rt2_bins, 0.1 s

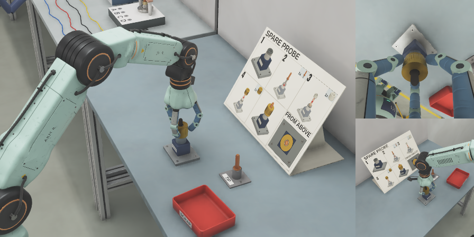R 449 340 98, 0 0 -100, 49 -87 0, 43, tips 0 -29 146, 25 15 146, -25 15 146. Camera 201 -1008 1066, 14 81 -56, 98 -19 -2

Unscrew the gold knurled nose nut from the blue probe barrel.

0 128 128 128 128 128 128 192 128 130 128 128 128 128 129 127 128
